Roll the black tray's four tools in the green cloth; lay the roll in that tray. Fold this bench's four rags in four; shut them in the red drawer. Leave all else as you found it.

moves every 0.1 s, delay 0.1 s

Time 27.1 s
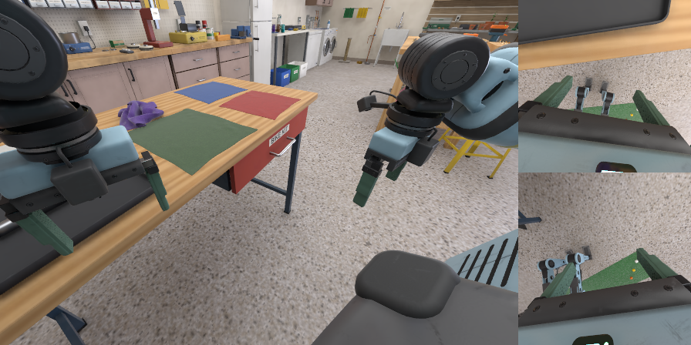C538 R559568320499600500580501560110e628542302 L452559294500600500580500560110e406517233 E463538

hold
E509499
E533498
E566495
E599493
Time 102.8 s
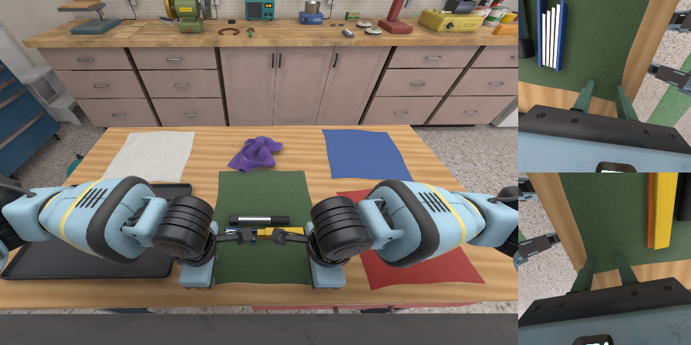C548 R530623281500600500500500600040e607572285 L474623284500600500500500400038e397570288 E500549

R500503500 L500502500
R500503500 L500503500
L500503499
R501503501500500500493 L500503500500500500496
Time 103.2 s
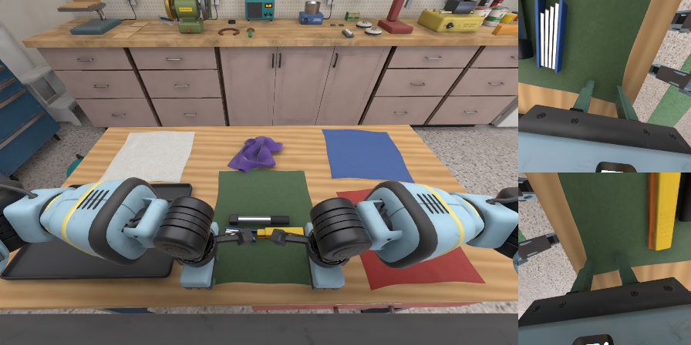C548 R530624281500600500500500600040e607572285 L474624284500600500500500400038e397570288 E500549

R501503502 L500503501
R501503503500501499494 L500503503500500500494
R501502504 L500503504
R500502505501500500495 L499502504500500500495
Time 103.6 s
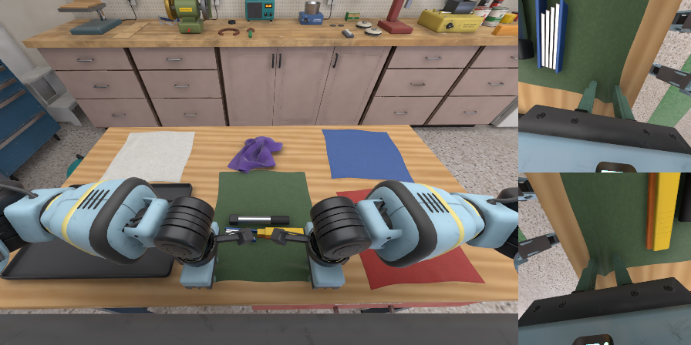C548 R530624282500600499500501600028e607572285 L474624284500600500500500400029e397570288 E500549

R500502505501500500500 L499502504
R501502504500500500495 L500502504500500500494
R501502504 L500502504
R501503504501500499494 L500502504500500500496
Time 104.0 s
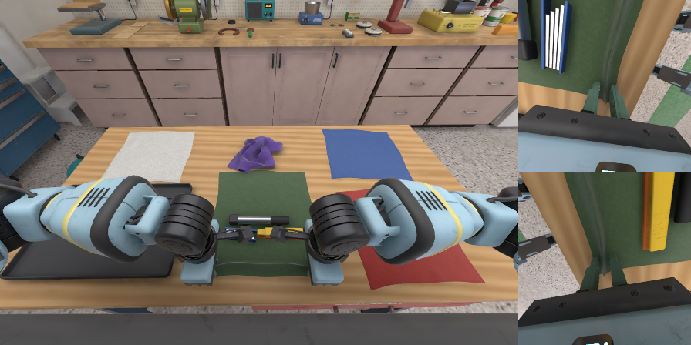C548 R530624283500600499500501600019e608572285 L474624286500600500499500400018e397570288 E500549

R501502504 L500503504
R501502504500501500496 L500503504500499500495
R501503505 L500502504
R501503505500500500497 L500502504500500500497
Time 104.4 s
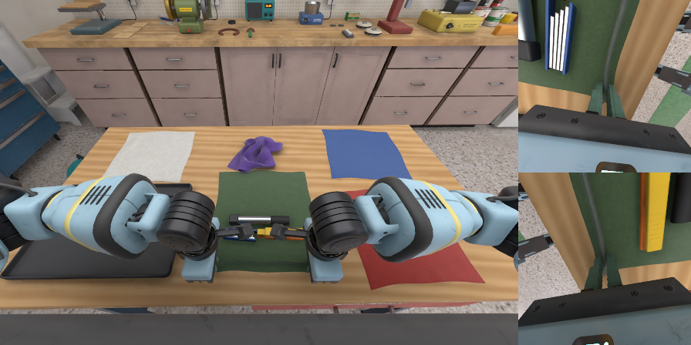C548 R530624285500600500500500600009e608572285 L474624287500600500500500400009e397570288 E500549

R500502504 L500502504
R500502504 L500503504
R501503504 L500503504
R501503503500500499495 L500502504
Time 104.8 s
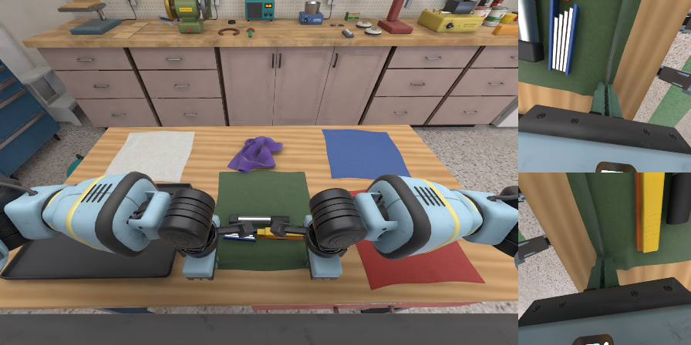C548 R530624286500600500500500600004e608572285 L474624288500600500500500400003e397570288 E500549

hold
R501502502
hold
hold
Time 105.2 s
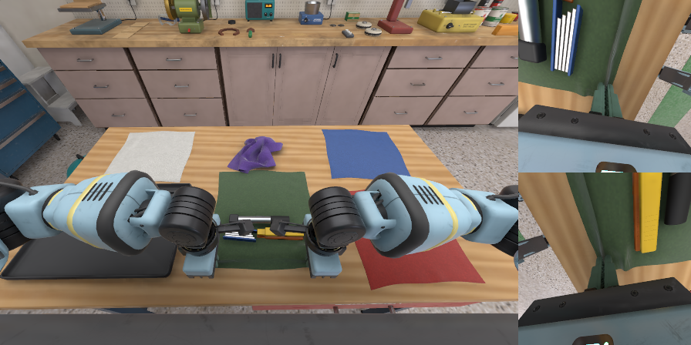C548 R530624286500600500500500600002e608571286 L474624288500600500500500400003e397570288 E500549

hold
R500499501 L499499502
R501495502 L499495503499500500500
R500490503499500500500 L499490504498500500500
R500487503498500501500 L499487504498500500500
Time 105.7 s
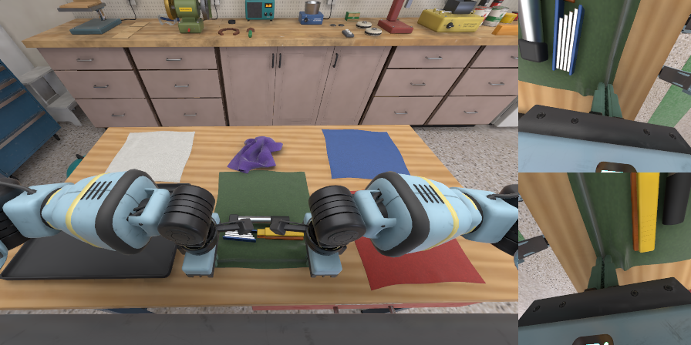C548 R530622287500600499500501600002e608570286 L474622289500600499500499400003e397568288 E500549

R500486504497500501500 L499486504498500500500
R501486505497500500500 L499486505497500500500
R501486506496500500500 L499486507496500500500
R500486508495500500500 L500486508495500500500
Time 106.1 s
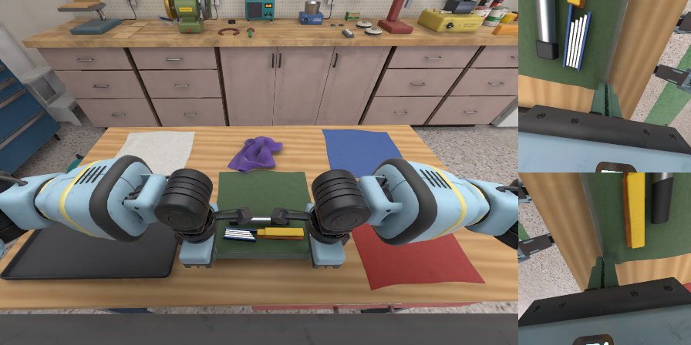C548 R530615289499600495500505600002e608567287 L474615291500600494500494400003e397565289 E500549

R501486510493501500500 L500487509493500500500
R500487511491500500500 L499488512492500501500
R500491512491500500500 L499491513492500501500
R501494513491500499500 L500494513491500500500
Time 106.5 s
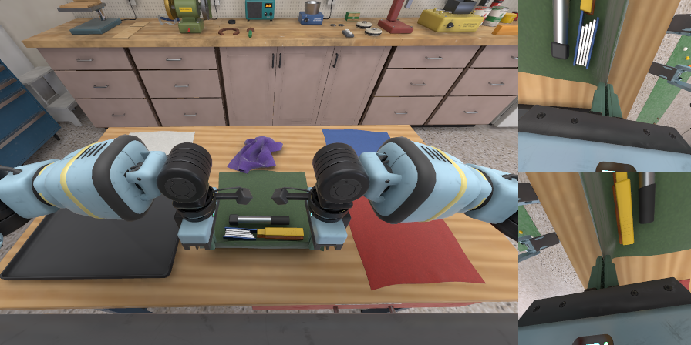C548 R530610293499599485500515599002e606565289 L474610296500599485500485401003e398563291 E500549

R501497513491500499500 L500497514491500500500
R500499514492500500500 L499499515492500501500
R500500515492500500500 L499500515492500501500
R501500515491500500500 L500500516491500500500
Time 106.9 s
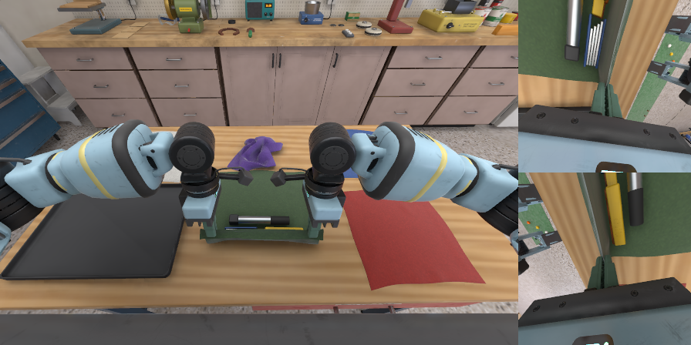C548 R530609299500596472500528596002e603564290 L474609301500596472500472404003e401563293 E500549

R501500515491500500500e492492507 L500500516492500500500
R501501515492500500500e492487508 L500501515492500500500
R501503515492500500500e490493507 L499504515492500500500
R500507514492500500500 L499507515492500501500
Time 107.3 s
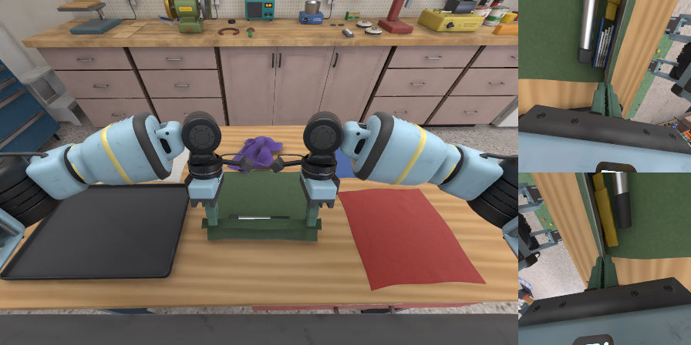C548 R531609306500592460500540592002e599561293 L474609308501591460500460409003e406563295 E500549

R500510513493500500500 L499510513493500501500e513496506
R501511512494500500500e489500504 L500511512494500500500e511492506
R501510509495500500500e491496505 L500510511496500500500e510496504
R501510508497500499500e492497504 L499510508497500501500e509502503
